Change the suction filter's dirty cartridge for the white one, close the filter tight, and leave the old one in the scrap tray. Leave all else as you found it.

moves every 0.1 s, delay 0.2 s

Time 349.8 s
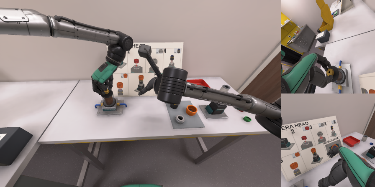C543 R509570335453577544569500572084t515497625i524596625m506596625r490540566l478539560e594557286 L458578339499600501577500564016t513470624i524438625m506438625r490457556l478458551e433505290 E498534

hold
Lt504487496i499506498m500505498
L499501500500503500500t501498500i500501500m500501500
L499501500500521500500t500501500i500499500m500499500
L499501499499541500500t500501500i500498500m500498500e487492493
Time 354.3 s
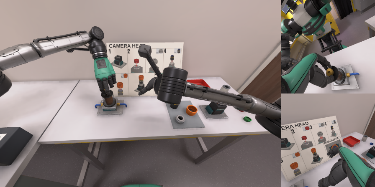C543 R509570335453577544569500573084t515497625i524596625m506596625r490540566l478539560e594557286 L458578339500600500465500594019t515470624i524437626m506435625r490460566l479461559e413530292 E498534

L500500500500483500500t501485496i499506498m500507498r500500497e487497492
L500500499500462500500m500508498r500500497l501500497
L500499499500450500500t502483495i499508498m500509497
L500499500500447499500t502482494r500500497l500500498e458498471
L500499500500446499500t502480493i498509497m499510496r500500497l500500498
L500499500500446499500m499511496l500499498
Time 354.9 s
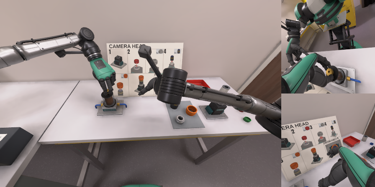C543 R509571335453577544569500573084t515497625i524596625m506596625r490540566l478539560e594558286 L458579339499600500421500561017t515468624i524438625m507435625r490460561l480461555e399529284 E498534

L500499500500447499500r500499497l500499498e468494465
L500499501500447500500
L500499501501450500500
L500499501501453499500r499499499l500499499e488487477
L500499501500456499500
